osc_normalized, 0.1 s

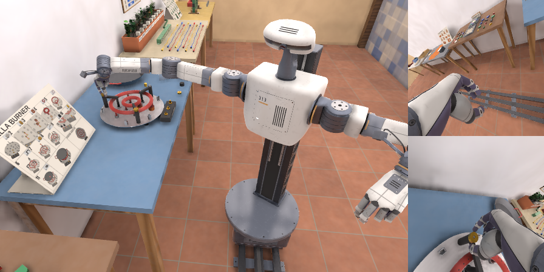R 330 -885 113, 0 1 -100, -25 -97 -1, 16, tips 11 25 124, 19 68 126, 6 43 66, -10 41 60, -22 41 53. L 420 410 223, 0 -1 -100, -94 34 0, 25, tips 15 -27 124, 24 -67 126, 7 -67 126, -10 -40 66, -21 -40 60. Base. Camera 1008 308 819, -62 -47 -63, -59 80 -1

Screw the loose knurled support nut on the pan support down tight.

[0.000, 0.000, 0.000, 0.000, 0.000, 0.000, 0.87, -0.014, 0.016, 0.000, 0.010, -0.016, 0.001, 0.000, 0.000, 0.000, 0.000, -0.001, 0.008, 0.000, 0.000, 0.000, 0.000, 0.000, 0.000, 0.000, 0.000, 0.000, 0.48, 0.000, 0.000, 0.000, 0.000, 0.000, 0.000, 0.000, 0.000, 0.000, 0.000, 0.000, 0.000, 0.000, 0.000, 0.000, 0.000, 0.000, 0.000]
